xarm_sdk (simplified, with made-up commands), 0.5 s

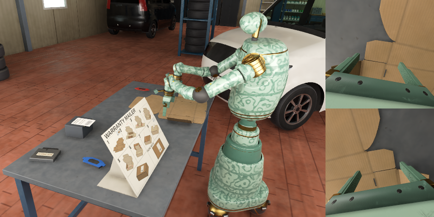R 567 -180 847, 10 7 -99, 4 -100 -6, 110. L 551 137 846, 9 -6 -99, 4 -100 6, 110. Base. Camera 202 1614 1571, 22 -88 -43, -96 -26 4
right.set_servo_cartesian([566.7, -180.2, 846.5, -176.4, -5.9, 2.1])
right.set_gripper_position(850)
left.set_servo_cartesian([550.8, 137.2, 846.3, 176.3, -5.2, 2.5])
left.set_gripper_position(850)
base.move(0.0, 0.0, 0.0)

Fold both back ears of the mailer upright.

right.set_servo_cartesian([565.4, -177.6, 812.7, -176.4, -5.9, 2.1])
left.set_servo_cartesian([553.3, 133.4, 812.4, 176.5, -5.5, 2.5])
base.move(0.0, -0.1, 0.0)
